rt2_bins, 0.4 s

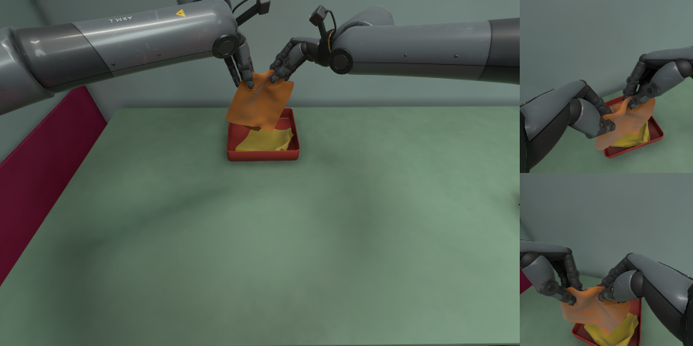R 695 -38 254, -1 69 -73, 100 7 5, 0, tips 16 40 125, 24 55 126, 6 55 127, -13 47 121. L 675 24 254, -2 -31 -95, -99 -10 6, 0, tips 16 -34 124, 24 -51 125, 6 -50 126, -13 -48 121. Base. Head 0 49. Camera 129 0 537, 66 0 -75, 0 -100 0

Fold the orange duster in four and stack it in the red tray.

0 111 127 136 142 130 130 254 128 128 128 128 128 128 128 128 128 128 128 128 109 127 140 141 132 132 255 128 128 128 128 128 128 128 128 128 128 128 128 128 128 128 128 128
